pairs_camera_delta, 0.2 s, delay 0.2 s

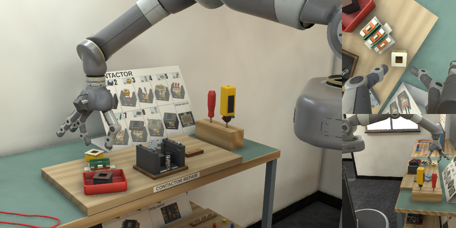R -230 83 1186, -2 97 26, -90 -13 42, 56, tips 0 -41 176, 30 125 157, 0 39 178, -30 125 157. Base. Camera 1321, 1 -97 -25

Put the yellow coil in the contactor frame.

position x=-1 y=+19 z=+5 rotation rx=+0.0 ry=-0.8 rz=-0.2 grip=+5 thumb thumb_x=+0 thumb_y=-3 thumb_z=+0 index index_x=+0 index_y=+0 index_z=+0 middle middle_x=+0 middle_y=+3 middle_z=+0 ring ring_x=+0 ring_y=+0 ring_z=+0
